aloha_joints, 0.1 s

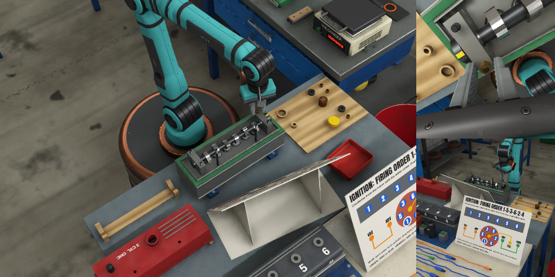R joints -8 -16 109 0 86 -150, 491 57 162, 0 0 -100, -38 -92 0, 23. Camera 1324 -681 1553, -49 31 -81, 61 79 -7
[-0.132, -0.274, 1.906, 0.002, 1.508, -2.619, 0.21]

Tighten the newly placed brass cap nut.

[-0.131, -0.273, 1.905, 0.003, 1.508, -2.617, 0.00]
